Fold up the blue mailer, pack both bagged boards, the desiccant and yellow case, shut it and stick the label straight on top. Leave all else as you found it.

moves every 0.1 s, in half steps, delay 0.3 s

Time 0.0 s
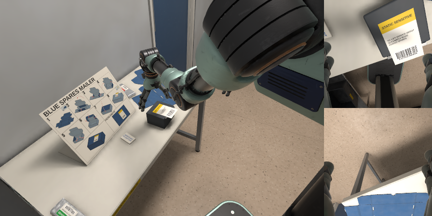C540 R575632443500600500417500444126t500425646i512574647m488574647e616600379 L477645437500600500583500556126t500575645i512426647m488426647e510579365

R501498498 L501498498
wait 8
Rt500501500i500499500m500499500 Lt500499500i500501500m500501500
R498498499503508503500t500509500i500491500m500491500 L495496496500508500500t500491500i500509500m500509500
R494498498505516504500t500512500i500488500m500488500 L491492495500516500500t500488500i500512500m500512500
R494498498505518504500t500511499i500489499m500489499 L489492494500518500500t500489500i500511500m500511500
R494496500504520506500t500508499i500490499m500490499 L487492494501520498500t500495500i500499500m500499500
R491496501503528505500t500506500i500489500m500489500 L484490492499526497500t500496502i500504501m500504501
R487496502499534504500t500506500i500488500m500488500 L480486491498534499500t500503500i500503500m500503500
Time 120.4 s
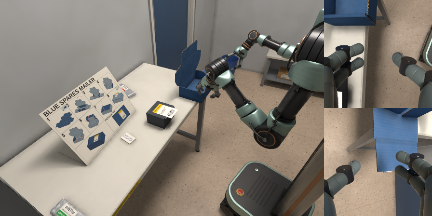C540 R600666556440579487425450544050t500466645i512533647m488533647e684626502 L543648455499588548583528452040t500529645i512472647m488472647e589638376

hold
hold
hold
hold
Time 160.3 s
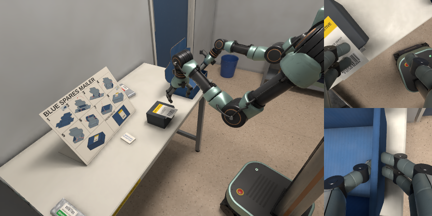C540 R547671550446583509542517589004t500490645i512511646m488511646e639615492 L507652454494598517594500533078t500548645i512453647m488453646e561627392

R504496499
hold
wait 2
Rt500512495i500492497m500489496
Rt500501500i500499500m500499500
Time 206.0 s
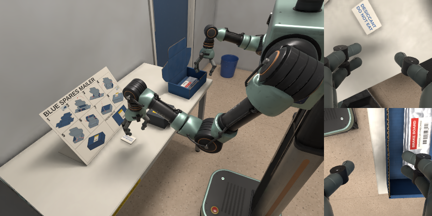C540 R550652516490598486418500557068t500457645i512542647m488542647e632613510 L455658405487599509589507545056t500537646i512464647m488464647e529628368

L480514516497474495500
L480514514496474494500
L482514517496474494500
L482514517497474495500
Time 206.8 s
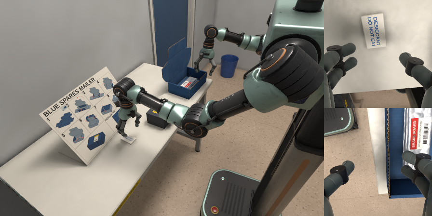C540 R550652516490598486418500557068t500457645i512542647m488542647e632613510 L445666413496600500562503578062t500540645i512461647m488461647e518617376

hold
hold
hold
L492524491500504500500
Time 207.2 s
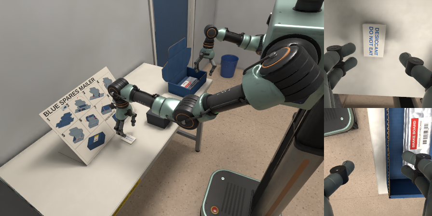C540 R550652517490598486418500557068t500457645i512542647m488542647e632613510 L443669416499600498552502585062t500540645i512461647m488461647e513612378

L486548487500508500500t500496500i500503500m500503500
L489550490t500498500m500502500
L497540495t500495499i500504499m500504499
L501532496t500501500i500501500m500500499
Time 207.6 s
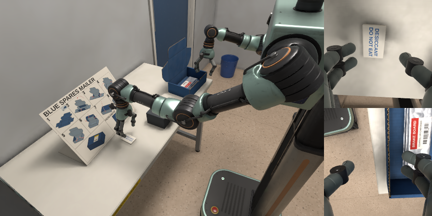C540 R550652516490598486418500557068t500457645i512542647m488542647e632613510 L441674414499600498555503584061t500539645i512461647m488462647e511611377

L503524497t500501500m500499500
L501510496
L501504496
hold
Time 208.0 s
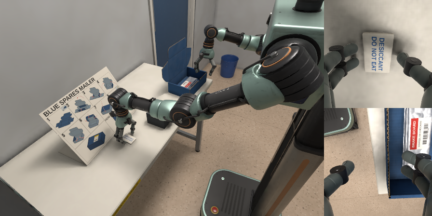C540 R550652516490598486418500557068t500457645i512542647m488542647e632613510 L440681414499600498555502583056t500537645i512464646m488464646e510609377

hold
Lt500495501i500505500m500505500
L501504496
L501506496t500495500i500505500m500505500
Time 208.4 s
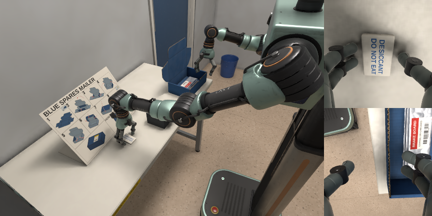C540 R550652516490598486418500557068t500457645i512542647m488542647e632613510 L440682414499600498555502583058t500538645i512463647m488463647e510609377

Lt500495500i500505500m500505500
Lt500495500i500505500m500505500
Lt500495500i500505500m500505500
Lt500495500i500505500m500505500
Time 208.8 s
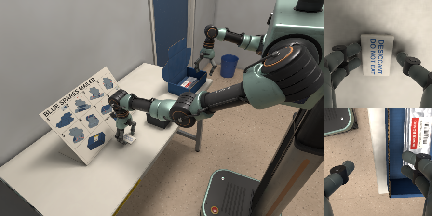C540 R550652516490598486418500557068t500457645i512542647m488542647e632613510 L440682415499600499555501583049t500535646i512470647m488469647e510609377

Lt500495500i500505500m500505500
Lt500495500i500505500m500505500
Lt500498499i500501499m500501499
L502506494t500493499i500504499m500504499
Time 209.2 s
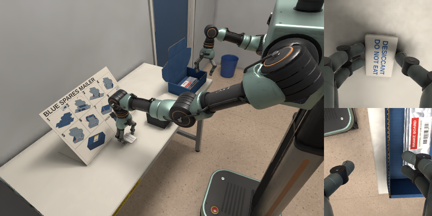C540 R550652516490598486418500557068t500457645i512542647m488542647e632613510 L440682415499600499555501583042t500534646i512475647m488475647e510609377

L502500494t500488497i500506498m500506498
L502494494t500486497i500507498m500507498
L504488495i500508498m500508498
L503480497m500509498
L503472497t500489498i500509498
L505466497
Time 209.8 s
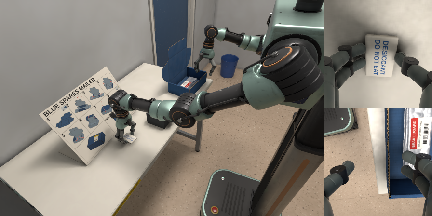C540 R549652516490598486418500557068t500457645i512542647m488542647e632613510 L440681414499600498555502583040t500532645i512475646m488475647e510610377

L506464496
L504464495
L503476497
hold
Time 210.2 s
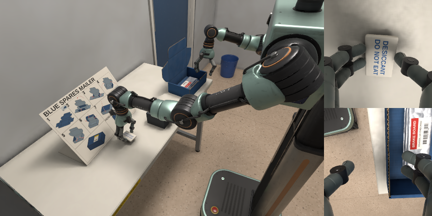C540 R550652516490598486418500557068t500457645i512542647m488542647e632613510 L441674414499600498555502583040t500532645i512475646m488475647e512612377

hold
hold
L512460489501506503500
L521426482501512503500
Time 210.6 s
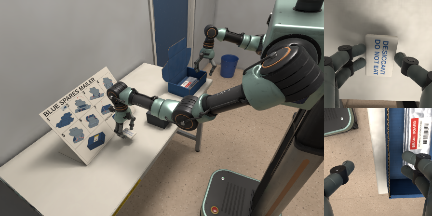C540 R550652516490598486418500557068t500457645i512542647m488542647e632613510 L441672414499600498555502583040t500532645i512475646m488475647e512612377

L529434478503520505500
L531460477504528506500
L531480477504532508500
L526488479504532508500
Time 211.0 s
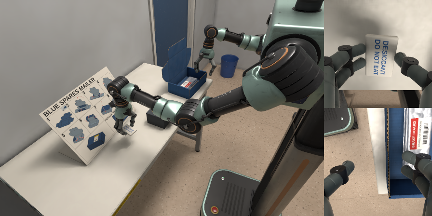C540 R550652516490598486418500557068t500457645i512542647m488542647e632613510 L446660410495600500564503577040t500532645i512475646m488475647e517617375

L525490481504532508500
L526490479504532508500
L527490477504532508500
L527490477506532508500
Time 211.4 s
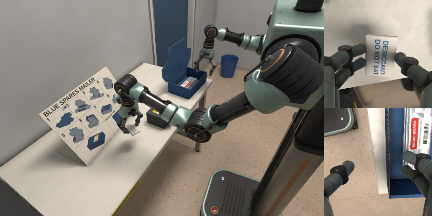C540 R550652516490598486418500557068t500457645i512542647m488542647e632613510 L451657406489599505581506559040t500532645i512475646m488475647e524624371

L526490479506532508500
L526490479504532508500
L524490479504532506500
L524490481504530506500
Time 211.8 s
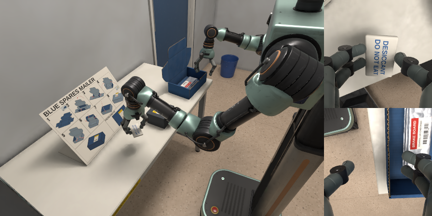C540 R550652516490598486418500557068t500457645i512542647m488542647e632613510 L457655402485598512592510537040t500532645i512475646m488475647e531629365

L515494486503518505500
hold
L503498499
hold
